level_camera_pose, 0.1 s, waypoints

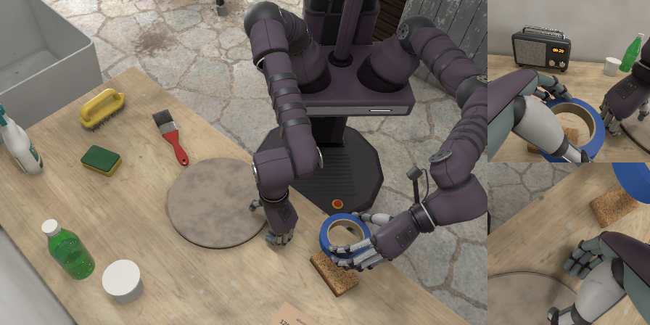R 52 959 526, -41 87 28, 72 49 -49, 60, tips 15 3 140, 21 81 140, 5 76 140, -13 79 136, -27 76 121. L 227 861 437, -62 70 35, 56 8 82, 102, tips 15 14 141, 22 -97 142, 3 -108 141, -13 -103 136, -28 -102 121. Camera 994, 0 81 59, 100 0 0
R513740381459587528572549451060t500500500i500500500m500500500r500500500l500500500 L557715359438570535556508582102t500500500i500500500m500500500r500500500l500500500

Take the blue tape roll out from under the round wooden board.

R512730379460587527572548451058t500502500i500498500m499502500r500501500l500506500 L557715359438570535556508582086t500467504i497515500m502520499r501507501l500499500
